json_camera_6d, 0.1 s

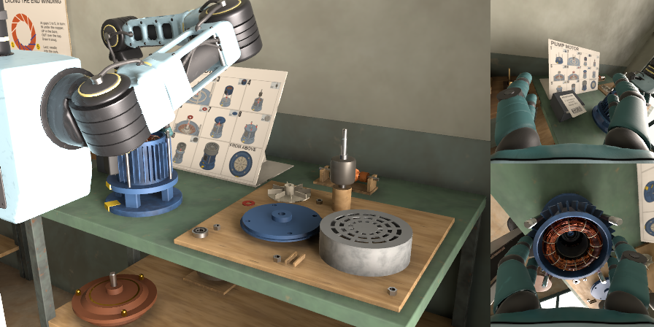R -237 -64 1174, 7 93 35, 85 -24 46, 112, tips 19 -64 131, 19 66 131, -19 66 131, -19 -64 132. L -513 -222 1335, 93 -5 35, 35 -2 -94, 112, tips 19 66 131, 19 -66 131, -19 -66 131, -19 66 131. Base. Camera 472, -1 -95 -32
{"right": {"position": [-0.237, -0.064, 1.174], "rotation": [-0.515, -0.264, 0.816, 0.854, -0.239, 0.462], "gripper": 0.112, "thumb": [0.019, -0.064, 0.131], "index": [0.019, 0.066, 0.131], "middle": [-0.019, 0.066, 0.131], "ring": [-0.019, -0.064, 0.132]}, "left": {"position": [-0.513, -0.222, 1.335], "rotation": [-0.059, -0.998, 0.002, 0.352, -0.023, -0.936], "gripper": 0.112, "thumb": [0.019, 0.066, 0.131], "index": [0.019, -0.066, 0.131], "middle": [-0.019, -0.066, 0.131], "ring": [-0.019, 0.066, 0.131]}, "base": [0.000, 0.000, 0.000]}

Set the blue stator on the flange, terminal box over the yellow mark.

{"right": {"position": [-0.238, -0.079, 1.169], "rotation": [-0.516, -0.262, 0.815, 0.854, -0.233, 0.466], "gripper": 0.112, "thumb": [0.019, -0.064, 0.131], "index": [0.019, 0.065, 0.132], "middle": [-0.019, 0.065, 0.131], "ring": [-0.019, -0.064, 0.132]}, "left": {"position": [-0.513, -0.223, 1.335], "rotation": [-0.059, -0.998, 0.000, 0.352, -0.021, -0.936], "gripper": 0.112, "thumb": [0.019, 0.066, 0.131], "index": [0.019, -0.066, 0.131], "middle": [-0.019, -0.066, 0.131], "ring": [-0.019, 0.066, 0.131]}, "base": [0.000, 0.000, 0.000]}
